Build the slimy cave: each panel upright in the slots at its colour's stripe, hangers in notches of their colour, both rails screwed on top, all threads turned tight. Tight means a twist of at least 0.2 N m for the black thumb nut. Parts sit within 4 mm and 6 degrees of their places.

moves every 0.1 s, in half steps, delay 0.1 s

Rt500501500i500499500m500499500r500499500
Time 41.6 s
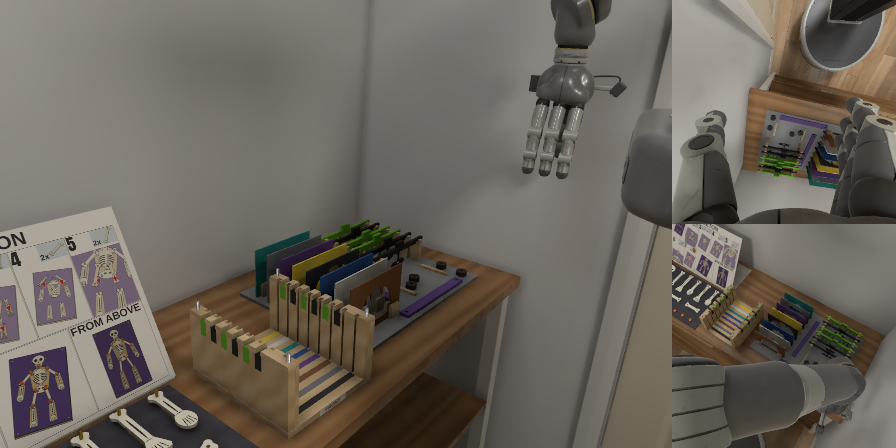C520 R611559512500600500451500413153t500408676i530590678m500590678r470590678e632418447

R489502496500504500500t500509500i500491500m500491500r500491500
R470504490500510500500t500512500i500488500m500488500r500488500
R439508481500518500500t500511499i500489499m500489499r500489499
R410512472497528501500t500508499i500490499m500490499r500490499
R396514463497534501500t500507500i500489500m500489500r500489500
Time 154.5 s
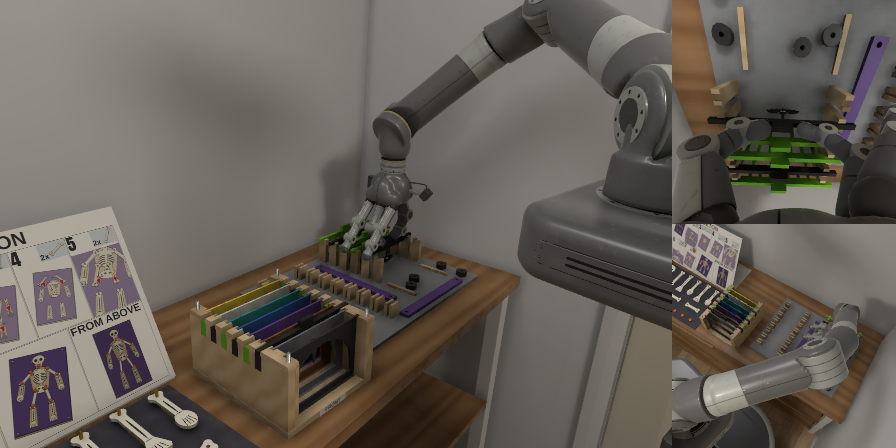C520 R536623550500600501436500424032t500471658i530625657m500526660r470625657e599492503

hold
R500500500t500506500m500495500
R500502500
Rm500495500
R500502500498500499500t500499500m500499500
Rt500501499i500498502m500495498r500498502e505508504
Rt500504497i500493506m500491495r500493506
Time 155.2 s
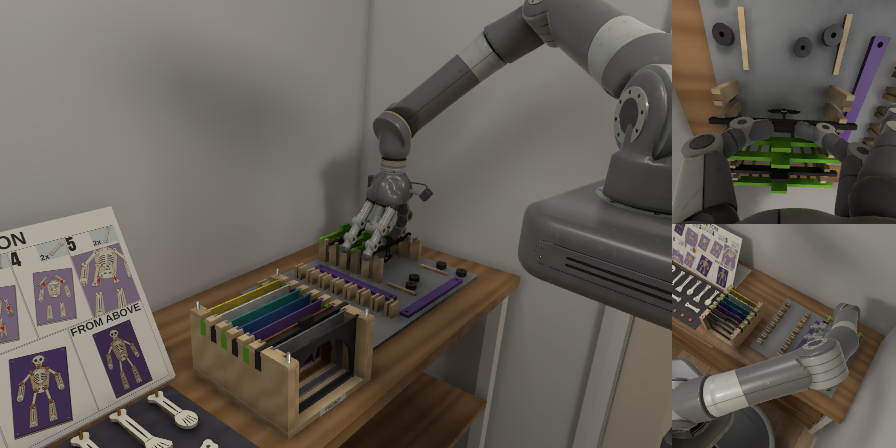C520 R536623550500600500436500424025t500475658i530625657m500523660r470625657e599493504

Rt500506496m500488494
Rt500506497i500503497m500489495r500503497
hold
hold
hold
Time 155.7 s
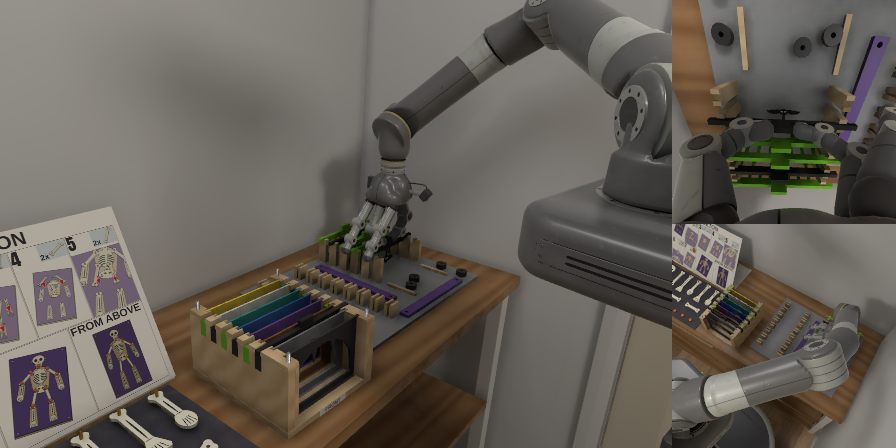C520 R536623550500600500436500424023t500475657i530625656m500521659r470625656e599493504

hold
hold
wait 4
R500476500
R500450500
R500424500
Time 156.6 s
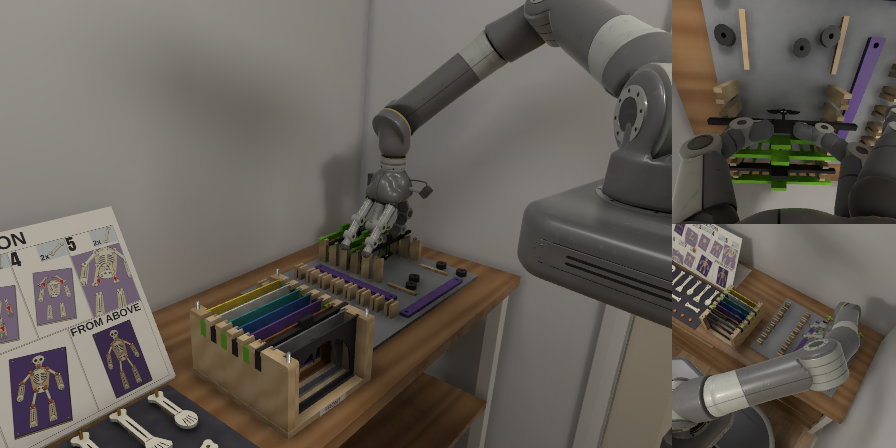C520 R536618550500600500436500424023t500475657i530626656m500521659r470626656e600489503

R499408497
R496398492
R491402482e512444470
R477422456
R466446432
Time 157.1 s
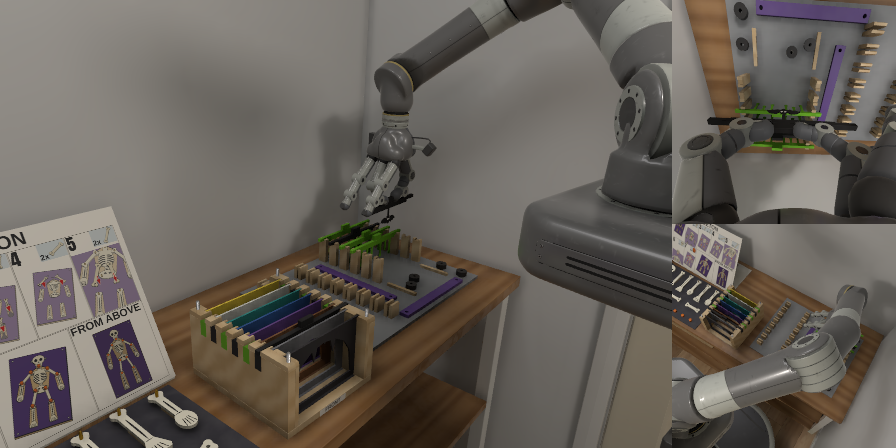C520 R534593545500600500436500424023t500475657i530626656m500521659r470626656e603474495

R456472411
R449492401
R449500396e473476480
R448500398e470478482
R448500398500502500500e467480480
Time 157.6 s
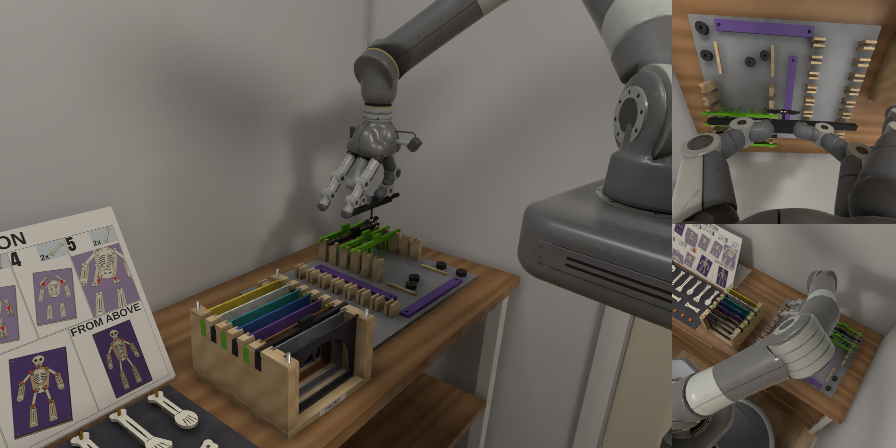C520 R521590518500600500435500424023t500475657i530626656m500521659r470626656e596464488

R448500398
R450500397
R450500399
R449500396
R448500398
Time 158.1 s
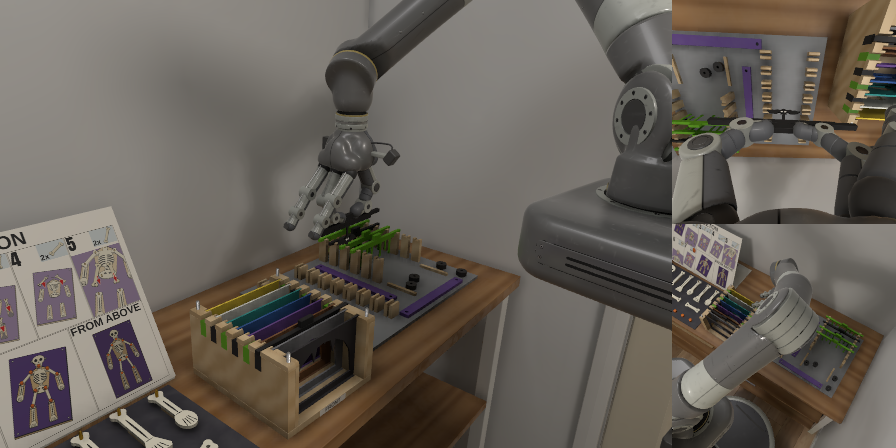C520 R505590487500600501435501424023t500475657i530626656m500521659r470626656e584459481

R448500398e453498482
R450500399e451502483
R450500397
R449500396
R449500396
